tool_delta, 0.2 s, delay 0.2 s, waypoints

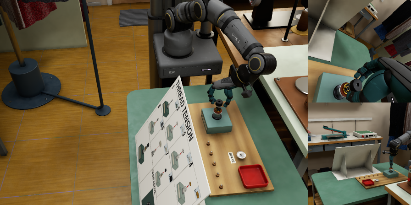R 215 719 792, 1 100 0, -86 1 51, 30, tips 13 18 105, 20 60 106, 6 61 105. Base. Camera 840, -1 67 74, 100 2 0

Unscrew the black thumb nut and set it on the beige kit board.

R498501501499499515501t500499500i500500500m500500500 B500500500
